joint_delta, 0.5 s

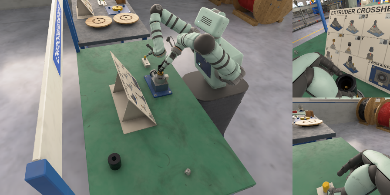R joints 131 64 -121 134 -138 139 3, 406 -320 85, 50 -50 -71, -71 -70 0, 16, tips 12 19 104, 13 60 106, 5 36 62. L joints 147 34 -93 122 -129 117 -35, 424 -15 182, 48 -28 -83, -51 -86 1, 20, tips 13 -16 105, 12 -61 105, 5 -38 52. Torso joints 153. Base. Camera 799 834 849, -22 -67 -71, -95 30 1

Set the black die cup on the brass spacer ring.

R500500500500500500500501t499500500i500500500m500500500 L482483491511483495532485t502485497i502516496m500500501
